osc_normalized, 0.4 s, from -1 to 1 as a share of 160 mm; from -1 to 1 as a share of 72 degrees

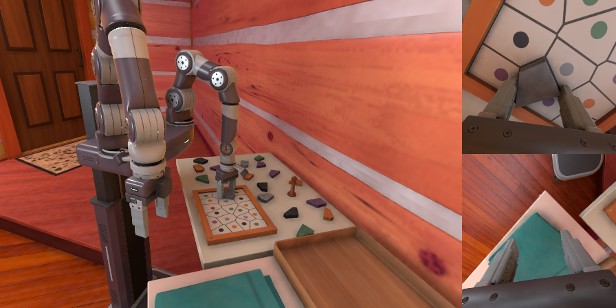R 307 -383 251, -1 0 -100, 1 100 0, 65. L 305 148 27, 0 0 -100, -45 -89 0, 63. Base. Camera 608 -771 614, -28 88 -38, 94 32 5

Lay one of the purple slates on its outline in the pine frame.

[0.002, 0.000, -0.001, 0.000, 0.000, 0.000, -0.38, 0.016, 0.030, 0.153, 0.001, 0.000, 0.007, -0.33, 0.000, 0.000, 0.000]
